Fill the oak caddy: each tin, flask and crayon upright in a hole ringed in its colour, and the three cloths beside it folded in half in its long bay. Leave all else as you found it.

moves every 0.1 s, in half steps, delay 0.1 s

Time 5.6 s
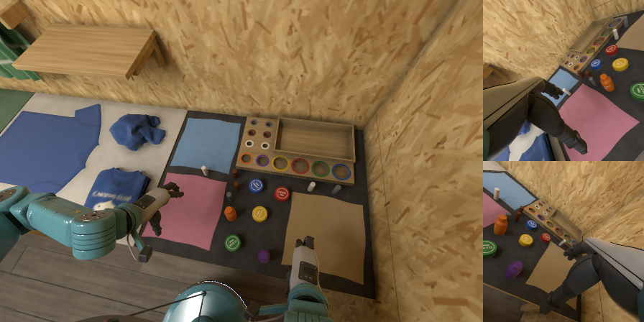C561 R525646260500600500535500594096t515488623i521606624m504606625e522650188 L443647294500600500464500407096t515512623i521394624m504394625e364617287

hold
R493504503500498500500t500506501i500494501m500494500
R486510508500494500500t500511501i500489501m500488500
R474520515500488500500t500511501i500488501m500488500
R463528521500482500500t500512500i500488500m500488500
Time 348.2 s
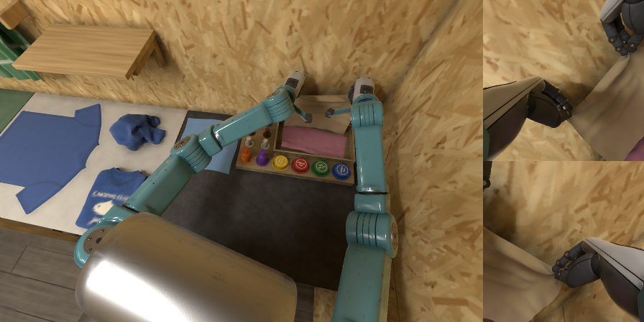C561 R587643388518588545533452581000t516543623i527549625m504549624e569635277 L540643397518588545468548419000t516456622i524447625m505448623e457636333

R499518487496504502500 L499518487496502502500
R498518485494504501500 L498518485494502501500
R496518483494502501500 L496516483494502501500
R495518485495502504500 L496516483493502503500e492504502
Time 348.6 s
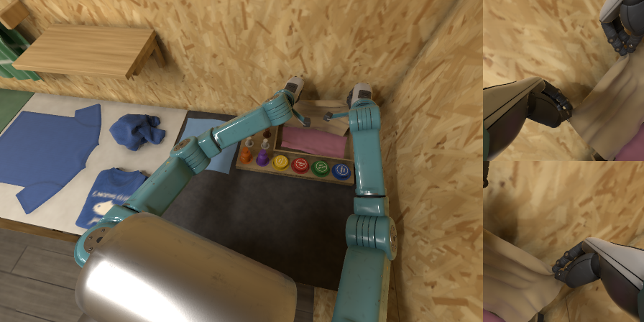C561 R587647386518589542535454582000t516543623i527549625m504549624e569637276 L540646394518589542466546418000t516456622i524447625m505448623e456638333

R496518483495502504500 L497518482495502504500e492504502
R497518482494502501500 L497518482495502504500
R497518482494502501500 L495520482493502503500
R496518481493502503500 L497518482494502501500
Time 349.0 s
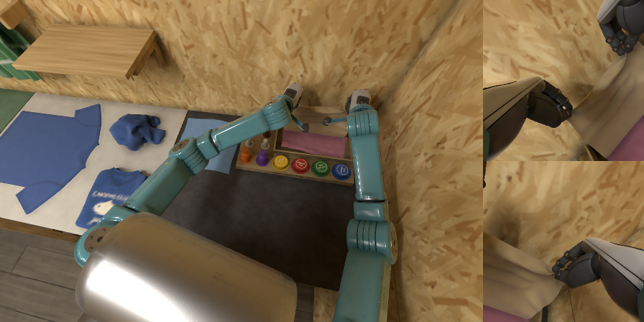C561 R586650382517591539537458583000t516543623i527549625m504549624e571641274 L539650391516591539464542417000t516456622i524447625m505448623e454639333

R496518481493502503500 L496518481494502501500
R497520479493502503500 L497518479493502503500
R497518482 L496518481493502503500
R496518483496502502500 L497516482496502502500
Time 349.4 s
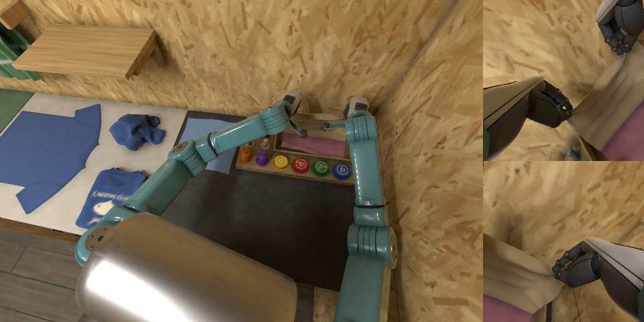C561 R585654378516593534538462584000t516543623i527549625m504549624e572644272 L538654386515593535462538416000t516456622i524447625m505448623e453642333

R497510489 L497512489
R500504496497500501500
hold
hold
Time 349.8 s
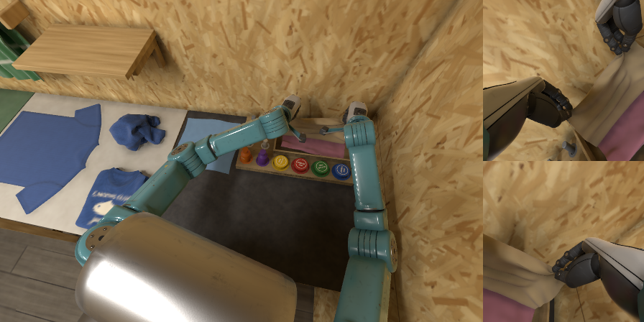C561 R585657375515593532539464585000t516543623i527549625m504549624e573646271 L538657384515593533461536415000t516456622i524447625m505448623e452644333

hold
hold
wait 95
R498506492499500502500 L499508494497500501500
R497514486496502502500 L497514486496502502500
